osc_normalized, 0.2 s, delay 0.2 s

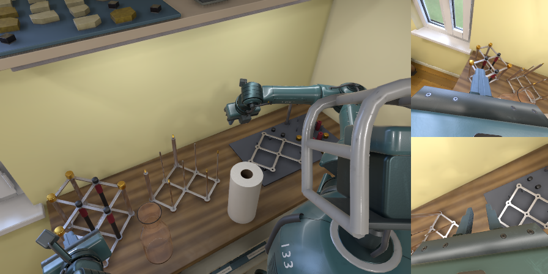R 460 -447 213, 36 -32 -88, -66 -75 -1, 29. L 537 205 317, 82 -30 -49, -34 -94 1, 0. Base. Camera 123 308 906, 38 -62 -69, -85 -52 -1

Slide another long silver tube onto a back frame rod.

[-0.128, -0.264, -0.010, 0.002, -0.001, -0.072, 0.47, 0.000, 0.000, 0.000, 0.000, 0.000, 0.000, 1.00, 0.000, 0.000, 0.000]
